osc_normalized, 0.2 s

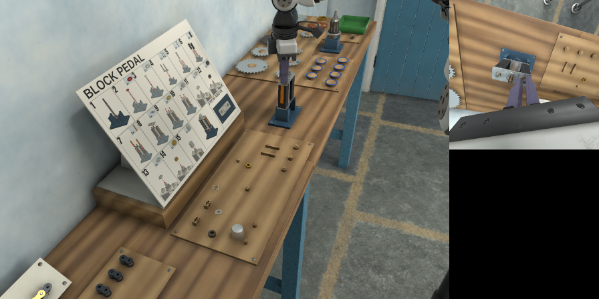R 667 -301 143, 0 -1 -100, -45 89 -1, 9. Camera 354 624 643, 39 -69 -61, -89 -45 -7

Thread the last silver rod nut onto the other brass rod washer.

[0.006, -0.002, 0.000, 0.001, 0.001, -0.010, 0.56]
